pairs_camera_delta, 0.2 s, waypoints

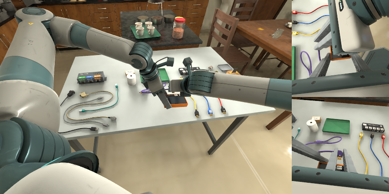R 137 -48 677, -14 -2 99, 99 -5 14, 19. L 95 13 627, 44 58 69, 13 72 -69, 70. Camera 580, 0 -69 -73

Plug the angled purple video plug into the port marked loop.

R: position x=+0 y=+2 z=-2 rotation rx=+0.0 ry=+0.0 rz=+0.0 grip=-19 | L: position x=+0 y=+0 z=-1 rotation rx=+0.0 ry=+0.1 rz=-0.1 grip=-10
